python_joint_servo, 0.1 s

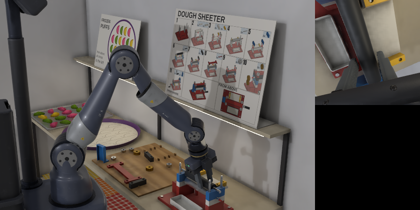R joints 21 37 94 14 37 -131, 520 -138 919, 26 6 -96, 95 17 26, 37. Torso joints 514. Base. Camera -227 -1352 1669, 40 87 -31, 91 -42 0
arm.servo_j([0.359, 0.647, 1.639, 0.242, 0.644, -2.287])
arm.gripper.move(0.037)
torso.move(0.514)
base.move(0.000, 0.000, 0.000)

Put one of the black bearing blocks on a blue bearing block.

arm.servo_j([0.360, 0.635, 1.641, 0.239, 0.654, -2.285])
arm.gripper.move(0.044)
